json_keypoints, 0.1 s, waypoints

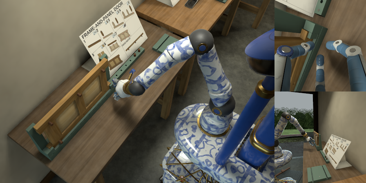R 550 143 99, 62 -15 -77, -77 8 -63, 28, tips 0 -22 146, 19 11 147, -19 11 147. Base. Camera -23 717 1242, 35 -45 -82, -79 -62 0
{"arm": {"points": [475.8, 160.7, 192.0, 568.6, 140.5, 114.7, 531.5, 144.5, 84.2], "thumb": [0.0, -21.8, 146.2], "index": [19.4, 11.3, 146.8], "middle": [-19.1, 11.0, 146.5]}, "base": [0.0, 0.0, 0.000]}

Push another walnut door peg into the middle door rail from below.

{"arm": {"points": [506.6, 84.2, 203.7, 586.8, 62.8, 113.8, 545.9, 67.0, 89.1], "index": [19.6, 11.8, 146.9], "middle": [-18.9, 10.9, 146.4]}, "base": [-0.5, 0.3, 0.001]}
